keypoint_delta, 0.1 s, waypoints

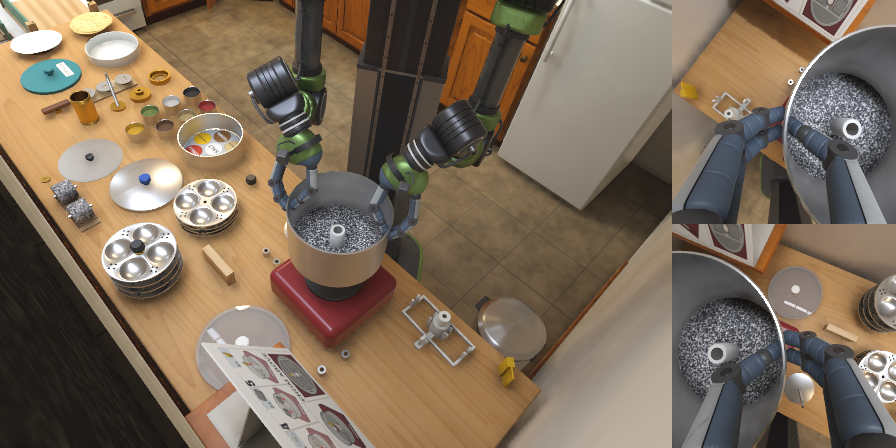R -52 738 619, -14 88 -45, -95 0 30, 0, tips 0 -7 144, 12 6 146, -12 7 146. L 147 739 557, -13 89 -44, -95 1 30, 0, tips 0 8 144, 12 -5 145, -12 -6 146. Base. Camera 1064, 4 79 61, 100 -5 0

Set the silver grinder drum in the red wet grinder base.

R500540504501498497501498497t500530479i500477487m500475486 L502539504498497495498498495t500471481i500522487m500523486 B500500500
